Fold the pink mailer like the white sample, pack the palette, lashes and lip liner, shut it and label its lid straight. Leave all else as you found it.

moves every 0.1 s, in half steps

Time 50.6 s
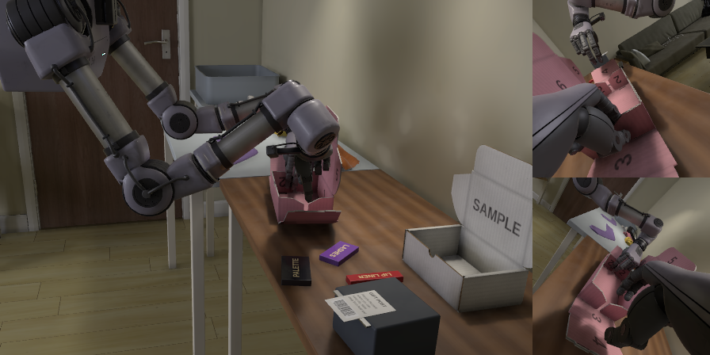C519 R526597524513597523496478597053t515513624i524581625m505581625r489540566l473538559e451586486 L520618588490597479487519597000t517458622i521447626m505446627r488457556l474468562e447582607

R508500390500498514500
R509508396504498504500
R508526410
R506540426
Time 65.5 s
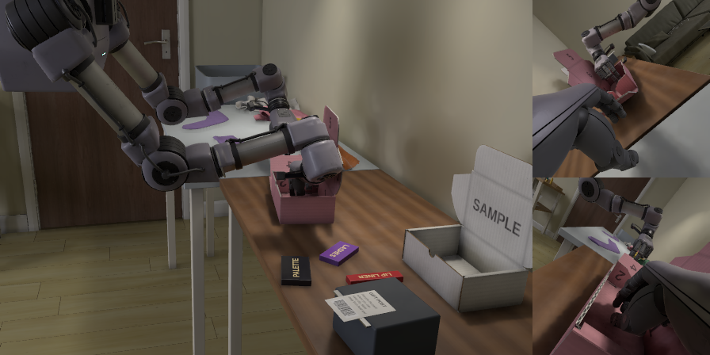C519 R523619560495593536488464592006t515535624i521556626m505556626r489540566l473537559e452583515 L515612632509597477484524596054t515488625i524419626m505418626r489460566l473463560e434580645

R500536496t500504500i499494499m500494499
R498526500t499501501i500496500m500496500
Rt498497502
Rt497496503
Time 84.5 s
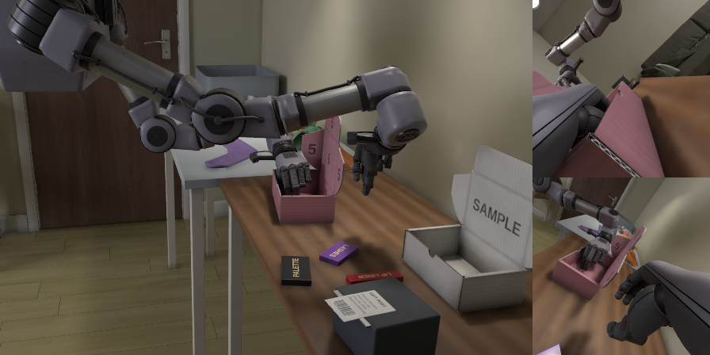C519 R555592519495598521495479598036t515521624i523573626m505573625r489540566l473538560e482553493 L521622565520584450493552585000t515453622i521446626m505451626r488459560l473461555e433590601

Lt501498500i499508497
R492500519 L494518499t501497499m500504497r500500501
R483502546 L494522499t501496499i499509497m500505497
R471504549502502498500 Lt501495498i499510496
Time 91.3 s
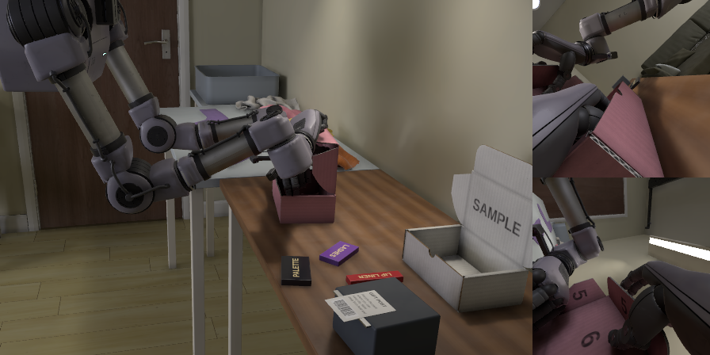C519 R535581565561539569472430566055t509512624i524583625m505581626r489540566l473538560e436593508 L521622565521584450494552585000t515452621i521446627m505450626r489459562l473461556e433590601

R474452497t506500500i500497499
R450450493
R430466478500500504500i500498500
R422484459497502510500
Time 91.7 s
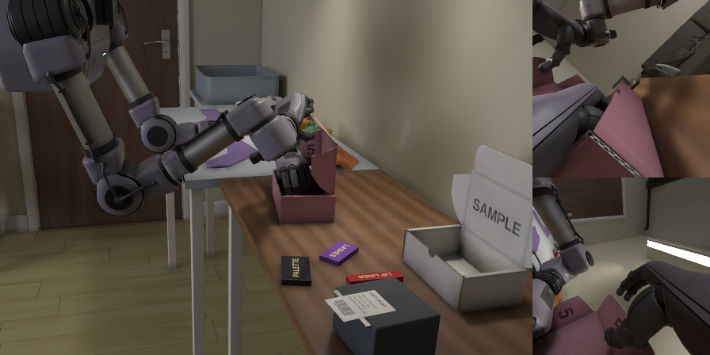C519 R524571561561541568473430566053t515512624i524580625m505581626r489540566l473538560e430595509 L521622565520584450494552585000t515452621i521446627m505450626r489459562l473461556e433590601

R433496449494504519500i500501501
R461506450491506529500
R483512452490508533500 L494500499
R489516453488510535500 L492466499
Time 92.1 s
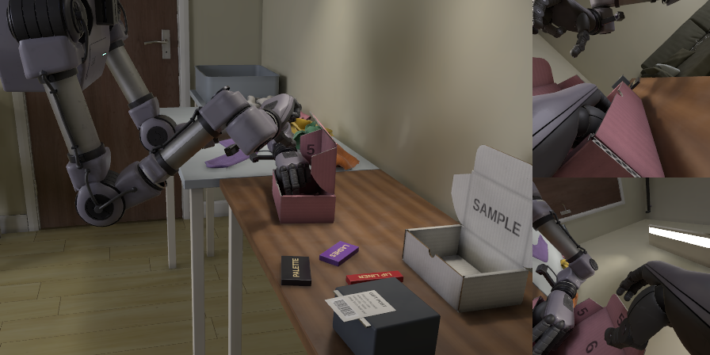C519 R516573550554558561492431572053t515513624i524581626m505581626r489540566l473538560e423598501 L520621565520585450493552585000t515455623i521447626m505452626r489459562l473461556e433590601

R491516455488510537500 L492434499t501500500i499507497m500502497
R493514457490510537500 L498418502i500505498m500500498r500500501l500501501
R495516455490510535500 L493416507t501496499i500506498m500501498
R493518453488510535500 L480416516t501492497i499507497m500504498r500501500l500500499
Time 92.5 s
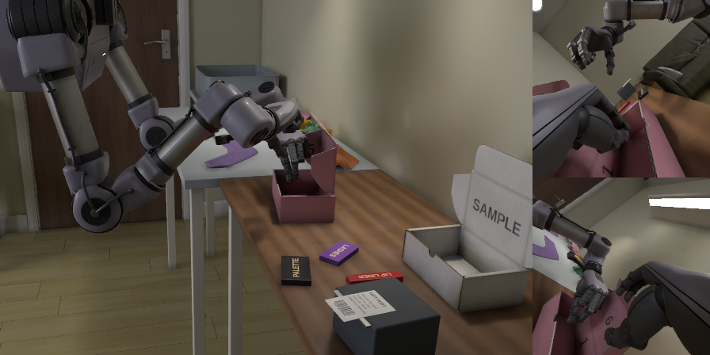C519 R514577540540575553515438577053t515513624i524581626m505581626r489540566l473538560e424597493 L518604566520585451493551586000t515456623i521449626m505451625r489459563l473462557e433590599

R491520455488508537500 L465426528502500502500t501491497r500500499
R493520457488508535500 L457438542504500504500t502490496i499508496m500505497r500500498
R493522453488510535500 L452450553507502509500t501494498i500506497m500502498r500500497l500500498
R493522453488510537500 L449464563511502513500t500501500i500502499m500499500r500500497
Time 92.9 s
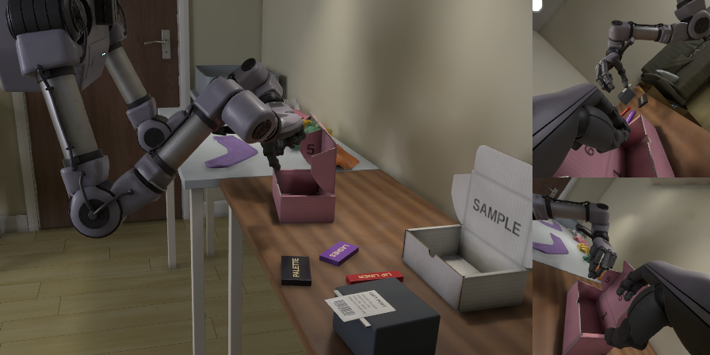C519 R511582530522587543535452580053t515513624i524581626m505581626r489540566l473538560e427596482 L509591576516588455491547588000t515456623i521449626m505452624r489459560l473462555e430592606

R494516465491508527500 L461480548509502513500r500499498l500499498
R498508484 L481492524505502507500i500501499r500499500l500499500
R500502498498500502500
R500502500 Lt500500499r500500501l500500501
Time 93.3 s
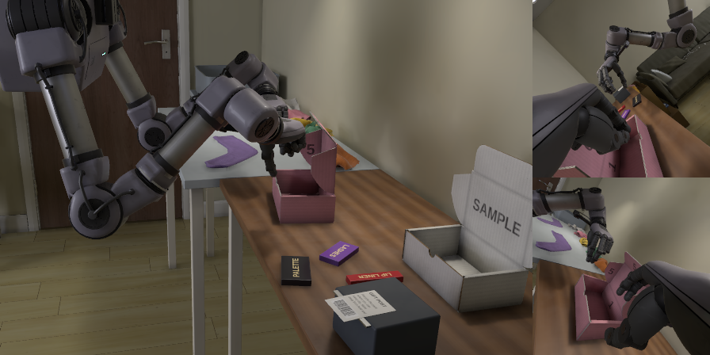C519 R511584527515590540541458581053t515513624i524581626m505581626r489540566l473538560e429594478 L505589581512590457490544589000t514458623i521449626m505451625r488458560l473461554e429592613

Li500498500
R501504488498508504500t500496501i500503500m500504500 L505488509500490502500t499506501i501492502m500493502r500501501l500501501
R505510468495522508500t500493501i501507500m500507500 L514468520500476504500t499528504i502477504m500471505r500501503l500501503
R507516456493532509500t500490500i501510500m500510500 L522454524500468504500t498544502i504454501m500453503r500501505l500501504
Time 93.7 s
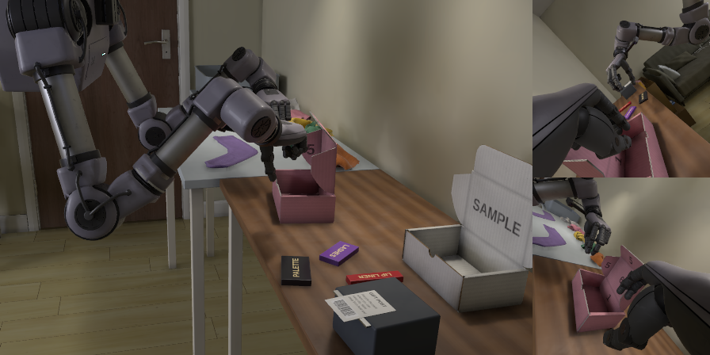C519 R511585523515592537548460578060t515509625i524584626m505585626r489540566l473538560e427594476 L507586583515590458482544588008t514466625i521443627m505441627r489459561l473462555e429592615

R507516454491534511500 L523450527500466502500t501547498i505452497m500456499r500501505l500501504
R507516454491534511500 L523450527500466502500t501532496
R507516454491534511500 L523450527500466502500i502484496m500485497
R507516452491534511500 L524450525500464504500t501505499m500493498
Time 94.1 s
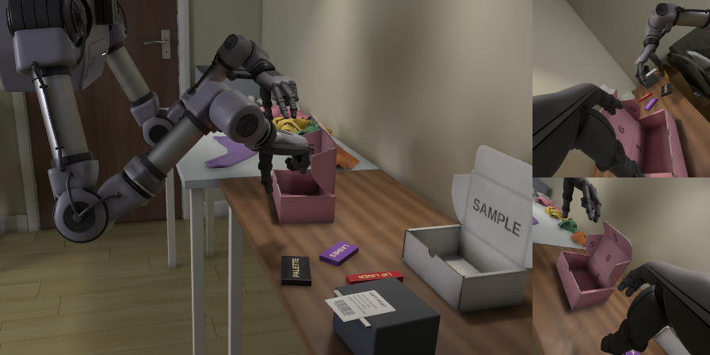C519 R513589512515595527572471563074t515502624i525592626m505592626r489540566l473538560e423595474 L512574589524590464457543579096t514513623i526396625m505395626r489460566l473463559e430591617

R509516453491532511500 L524452525500464504500
R509518453491534511500 L526450525502464502500
R509518453489534511500 L525448527502464502500
R509516455491534511500 L523450527500466504500t500499500i500501500
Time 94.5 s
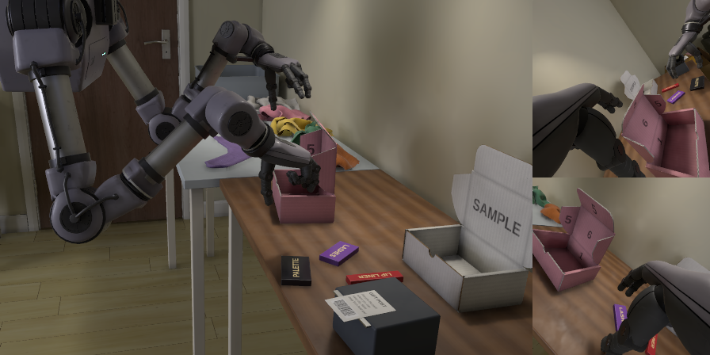C519 R515592501512598517587481545075t515502624i525592626m505592626r489540566l473538560e422595475 L518563595530591471436542565096t515513623i526394624m505393625r489460566l473463559e436589614

R509514455491534511500 L524452525500466504500
R509516453491534511500 L518462518502474502500
R509516453491532511500 L507484507502488500500
R509518455489532511500 L500498502
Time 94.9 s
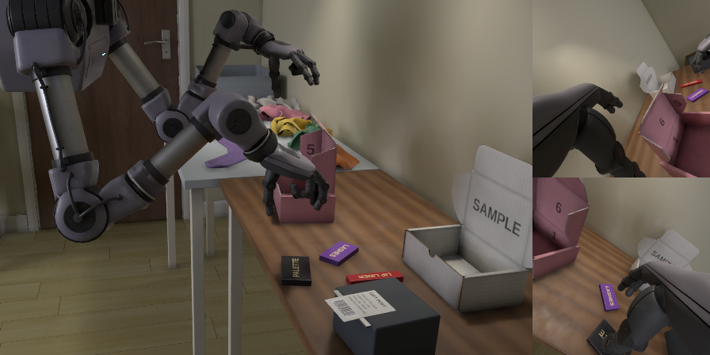C519 R517596491507599508597491523075t515502624i525592626m505592626r489540566l473538560e423595476 L521557599533591476427541554096t515512623i526395624m505393625r489460566l473463559e442586610

R509520455489534511500
R509532457491532511500
R509550457491530509500
R505568468493522507500
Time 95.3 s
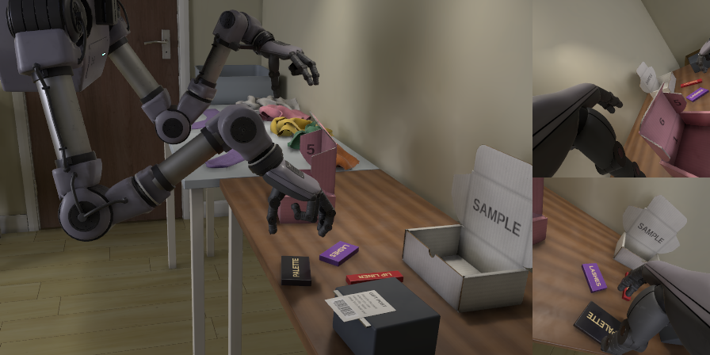C519 R518602482502600502600498503075t515502624i525592626m505592626r489540566l473538560e424596479 L521557599533591476427541554096t515512623i526395624m505393625r489460566l473463559e441586610

R501580488
R500564500
R500530500
hold
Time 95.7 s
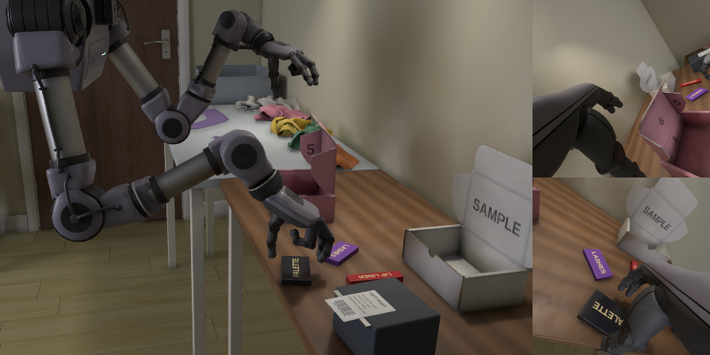C519 R519615481500600500600500498075t515502624i525592626m505592626r489540566l473538560e420597481 L521557599533591476427541555096t515512623i526395624m505393625r489460566l473463559e441586609

hold
hold
hold
hold
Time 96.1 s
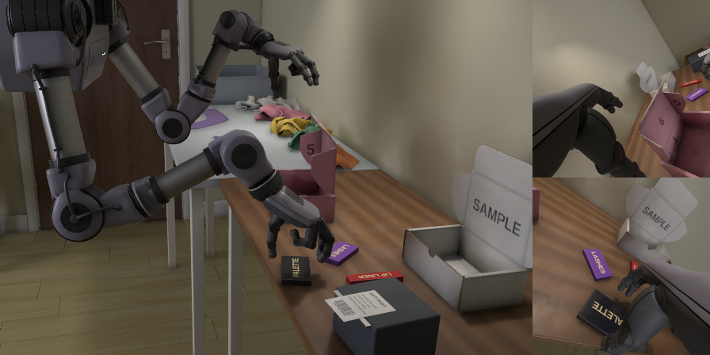C519 R519614480500600500600500498075t515502624i525592626m505592626r489540566l473538560e420597481 L521557599533591476427541555096t515512623i526395624m505393625r489460566l473463559e441586609

R502500502 L500500502
hold
hold
hold
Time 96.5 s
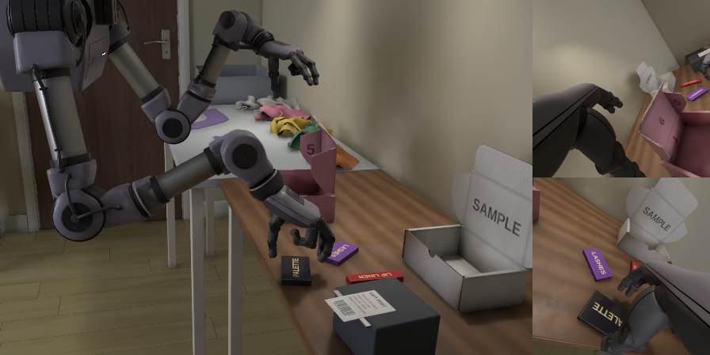C519 R519614481500600500600500498075t515502624i525592626m505592626r489540566l473538560e420597481 L521557599533591476427541555096t515512623i526395624m505393625r489460566l473463559e441586610

hold
hold
hold
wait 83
R498518500t500501500
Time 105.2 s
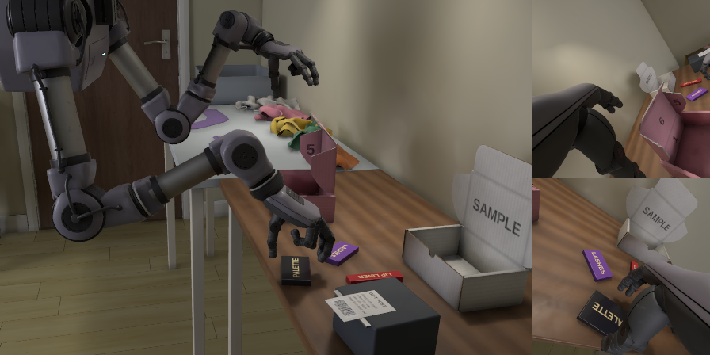C519 R519615481500600500600500498075t515502624i525592626m505592626r489540566l473538560e420597481 L521557599533591476427541555096t515512623i526395624m505393625r489460566l473463559e441586610

R496536500t500505500i500497500m500496500
R496538502t500506500i500496500m500495500
R498526502
R500514500t500505500i500496500m500495500 L500500500
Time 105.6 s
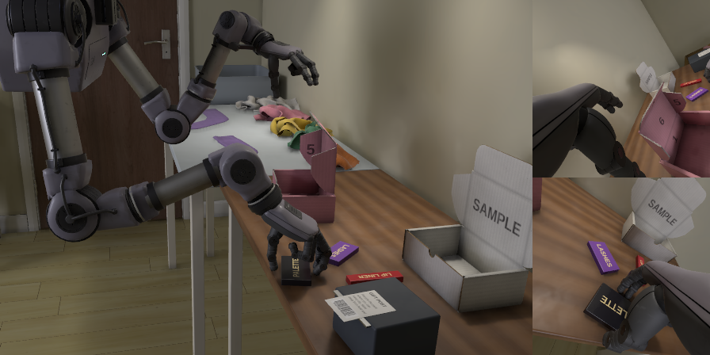C519 R518621481500600500600500498066t515507624i524588626m505587626r489540566l473538560e417598482 L521557599533591476427541555096t515512623i526395624m505393625r489460566l473463559e441586610

Rt500505500i500496500m500495500
Ri500496500m500495500
Rt500504500i500496500m500495500
Rt500504500i500496500m500495500
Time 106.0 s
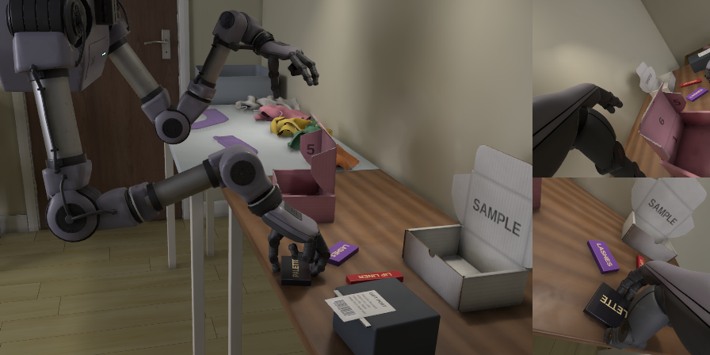C519 R518622481500600500600500498055t515512624i524583626m505581626r489540566l473538560e417598482 L521557599533591476427541555096t515512623i526395624m505393625r489460566l473463559e441586610

Rt500504500i500495500m500494500
Rt500499500i500495500m500499500
Ri500495500
R500502500t501504500i500499500m500497499
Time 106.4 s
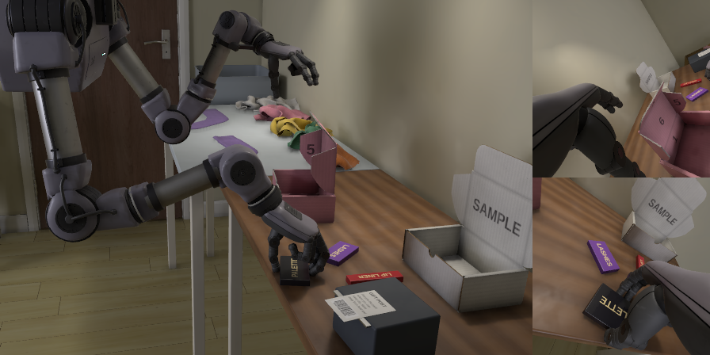C519 R518622481500600500600500498053t514511624i523579626m505580626r489540566l473538560e417598482 L521557599533591476427541555096t515512623i526395624m505393625r489460566l473463559e441586610

Rt501511499i500499499m500495498r500500498l500500498
Rt501516498i500497499m500493498r500500497
Ri500495500m500494499l500500497
Ri500493500m500493499r500500497
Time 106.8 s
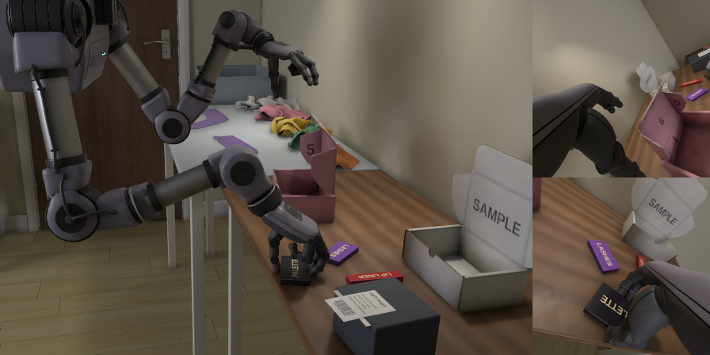C519 R518622481500600500600500498050t515514624i523580625m505579625r489540563l473538557e417598482 L520557599533591476427541555096t515512623i526395624m505393625r489460566l473463559e441586610

Rm500492499r500500497l500500498
Rt501513499l500500498
R500496500r500500497l500500498
R500482500
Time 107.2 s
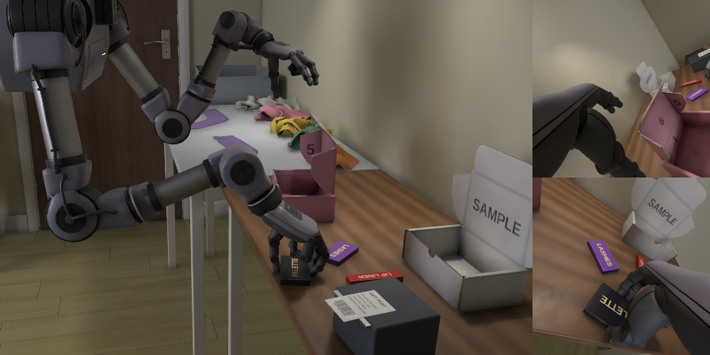C519 R518621481500600500600500498050t515513624i523579626m505579625r489540560l473538555e417598482 L520557599533591476427541555096t515512623i526395624m505393625r489460566l473463559e441586610

R500462500i500494499r500501497l500501498
R500438500
R500422500
R502410500r500501498l500501498
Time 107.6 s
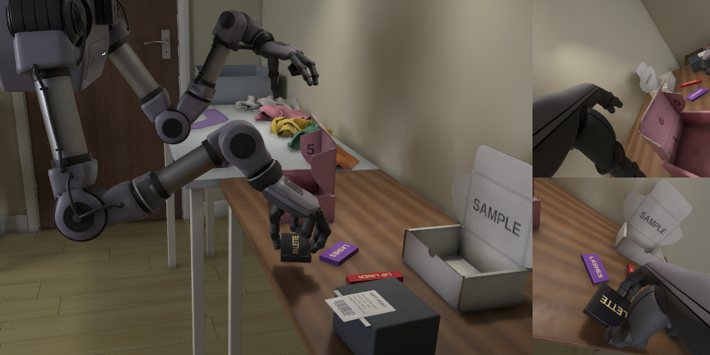C519 R518608481500600500600500498050t515513624i523579625m505579625r488541557l473539553e421597481 L520557599533591476427541555096t515512623i526395624m505393625r489460566l473463559e441586610

R502420500
R500450498
R500484500
hold
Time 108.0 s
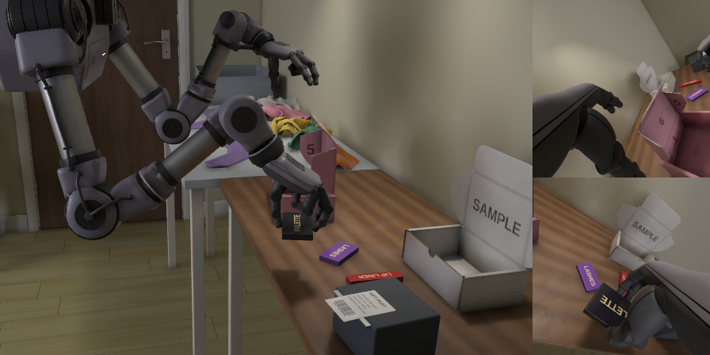C519 R518599481500600500600500498050t515513624i523579625m505579625r488542556l472540551e427595479 L520557599533591476427541555096t515512623i526395624m505393625r489460566l473463559e441586610

hold
hold
hold
hold
B499503503
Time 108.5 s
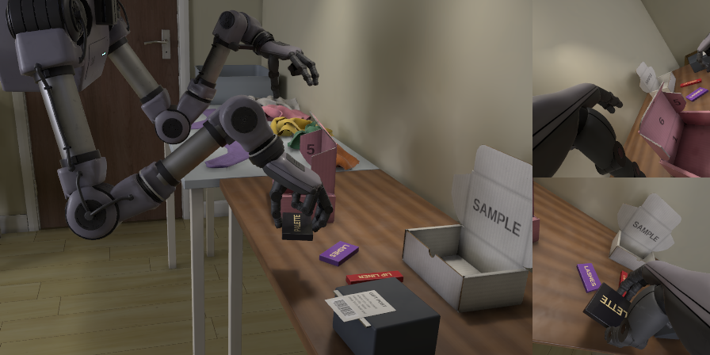C519 R518599481500600500600500498050t515513624i523579625m505579625r488542556l472540551e427595479 L520557599533591476427541555096t515512623i526395624m505393625r489460566l473463559e441586610

B495512510
B489525521
B483537531
B478547540
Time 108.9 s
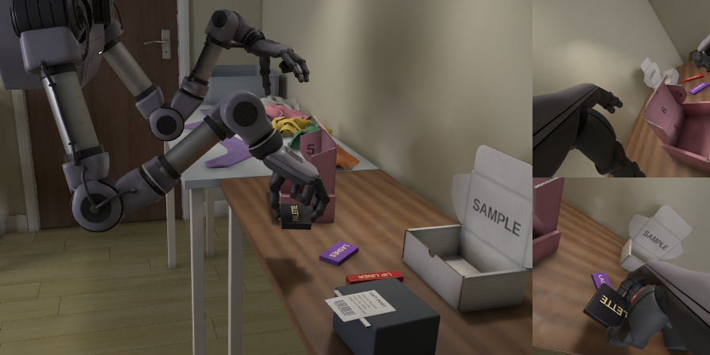C519 R517599496500600500600500504050t515513624i523579625m505579625r488542556l472540551e426595490 L513557614534591477424541551096t515512623i526395624m505393625r489460566l473463559e433586621

B474553546
B473556548
B474555547
B476551543
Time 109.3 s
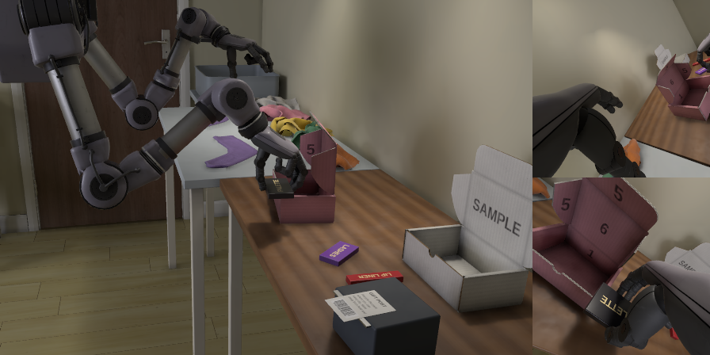C519 R509599537500600500598500518050t515513624i523579625m505579625r488542556l472540551e420595518 L489557653537591482418541539096t515512623i526395624m505393625r489460566l473463559e409586649

B480543537
B484534529
B490521518
B496508508
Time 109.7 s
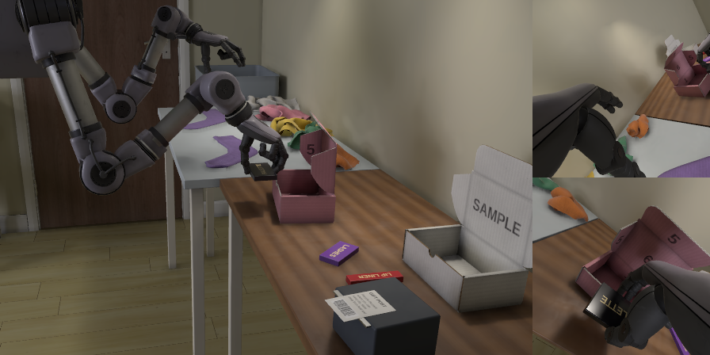C519 R501599562500600500596500526050t515513624i523579625m505579625r488542556l472540551e414595535 L470557676538591486414541532096t515512623i526395624m505393625r489460566l473463559e391586664

hold
hold
hold
hold
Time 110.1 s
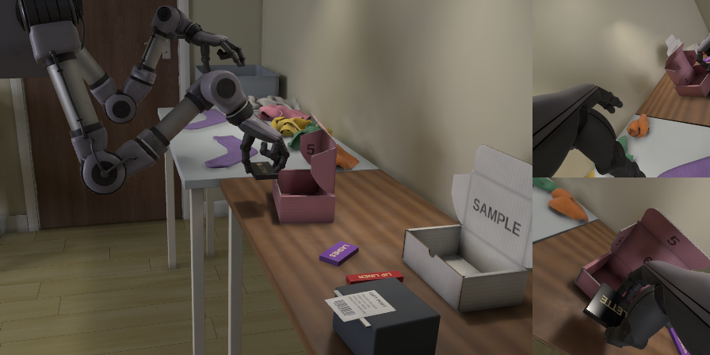C519 R502599561500600500596500527050t515513624i523579625m505579625r488542556l472540551e414595534 L471557675538591486414541532096t515512623i526395624m505393625r489460566l473463559e391586664

hold
hold
hold
hold
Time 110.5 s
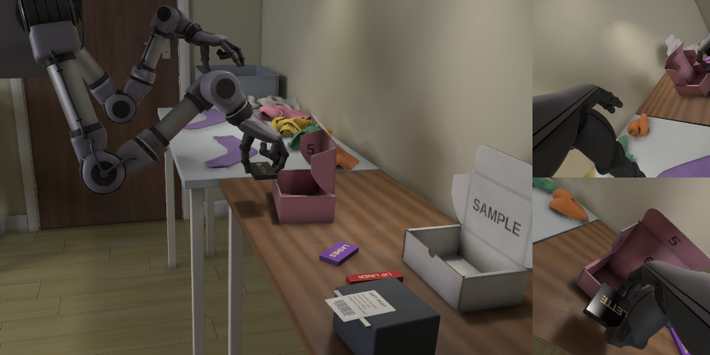C519 R501599562500600500596500527050t515513624i523579625m505579625r488542556l472540551e414595534 L470557676538591486414541532096t515512623i526395624m505393625r489460566l473463559e391586664

hold
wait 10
Rt500514498m500494499r500501500l500501499
hold
hold
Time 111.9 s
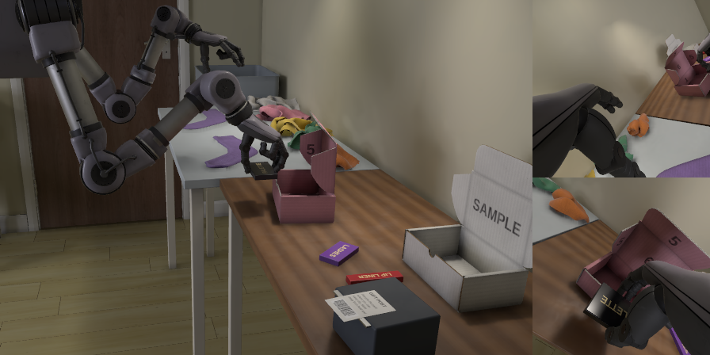C519 R501599562500600500596500527050t514514624i523579625m505579626r488543556l472540551e414595534 L470557676538591486414541532096t515512623i526395624m505393625r489460566l473463559e391586664

hold
hold
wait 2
R515498492500516500500
R536498484500530500500
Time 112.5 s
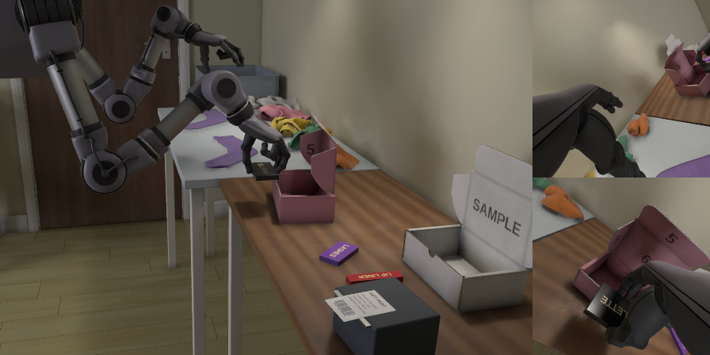C519 R503599561500600500598500519050t514514624i523579625m505579626r488543556l472540550e414595535 L470557676538591486414541532096t515512623i526395624m505393625r489460566l473463559e391586664

R564502489500530500500
R585508499500522500500
R594514508
R587524511
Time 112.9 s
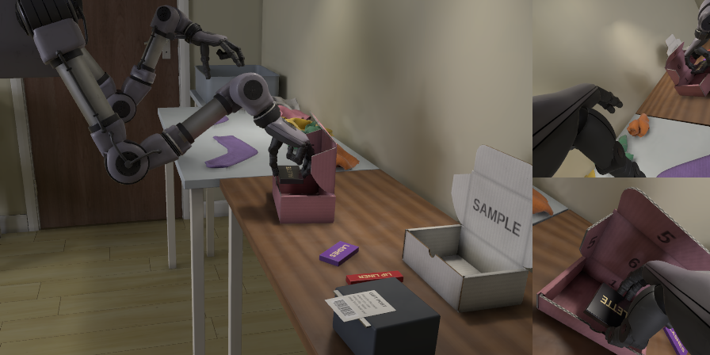C519 R518601561499600501600501506050t514514624i523579625m505579626r488543556l472540550e425591541 L470557676538591486414541532096t515512623i526395624m505393625r489460566l473463559e391586664

R557544510498500498500
R526564505t502514499m500493499
R504574502
R498572500
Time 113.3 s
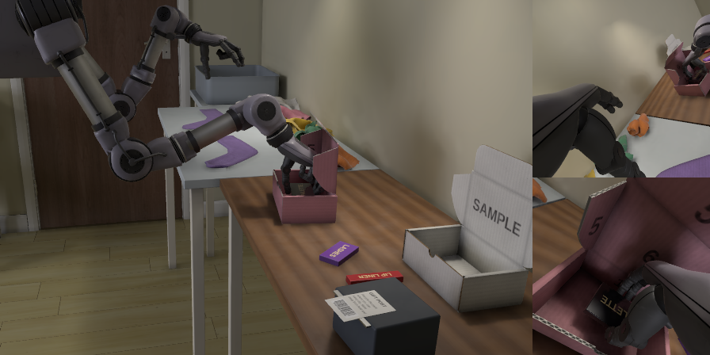C519 R526615562499600500600501506050t514514625i523579625m505579626r488543556l472540550e427590544 L470557676538591486414541532096t515512623i526395624m505393625r489460566l473463559e391586664

R500556500
R500536500
R500518500
hold
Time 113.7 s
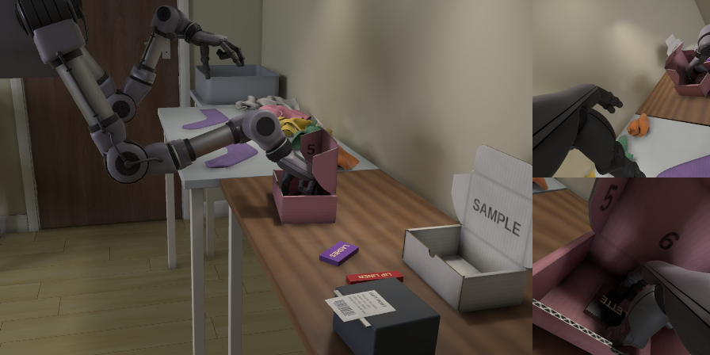C519 R526621562500600500600500506050t515514625i523579625m505579626r488543556l472540550e425592544 L470557676538591486414541532096t515512623i526395624m505393625r489460566l473463559e391586664

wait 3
Rt501511499i500495500m500494499
Rt500504500i500498500m500498500
Rt500499500i500501500m500501500
hold
Ri500501500m500501500
Rt500499500i500501500m500501500
Rt500497500i500503500m500503500
Rt500493500i501506500m500508500r500499502l500499502
Rt500495500m500509500r500498506l500499504
